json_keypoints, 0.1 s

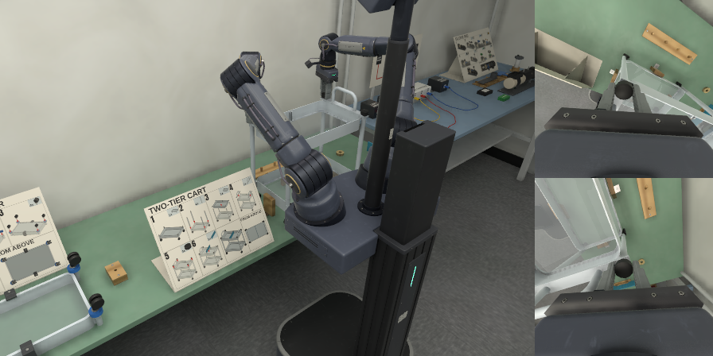R 540 -330 1094, 1 0 -100, 97 -24 1, 31. L 540 61 1094, 0 0 -100, 36 -93 0, 31. Base. Camera -685 914 1791, 67 -50 -55, -61 -80 -1
{"right": {"points": [539.1, -329.6, 1214.2, 515.2, -323.4, 1094.0, 564.4, -335.7, 1094.3]}, "left": {"points": [540.1, 60.7, 1214.3, 549.6, 37.5, 1094.3, 531.2, 84.6, 1094.4]}, "base": [0.0, 0.0, 0.000]}

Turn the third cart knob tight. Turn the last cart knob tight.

{"right": {"points": [539.8, -329.0, 1214.3, 532.8, -322.6, 1094.3, 547.7, -335.9, 1094.4]}, "left": {"points": [541.3, 60.9, 1214.7, 540.4, 51.2, 1094.7, 542.7, 71.0, 1094.7]}, "base": [0.3, 0.2, 0.000]}
